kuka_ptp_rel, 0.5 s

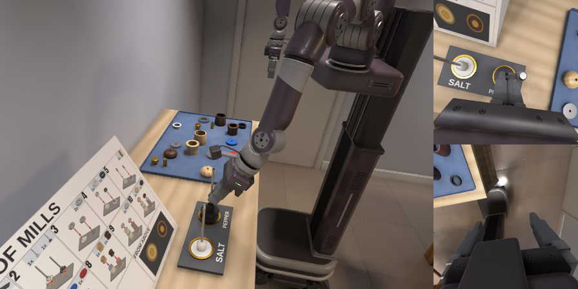R joints 7 12 40 130 -10 -2 3, 266 -211 1064, 0 0 -100, 0 -100 0, 94. L joints 57 62 30 67 88 24 44, 401 557 929, 50 4 -87, 9 -100 0, 5. Torso joints 910. Base. Camera 347 1103 1431, 9 -85 -52, -98 -16 8

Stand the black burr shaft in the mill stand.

R: PTP_REL {A1 -0.10, A2 0.00, A3 -0.01, A4 -0.04, A5 0.06, A6 0.06, A7 0.05}
L: PTP_REL {A1 -0.03, A2 2.56, A3 0.06, A4 -2.32, A5 0.63, A6 -0.02, A7 -0.66}
L: GRIP(0.0)
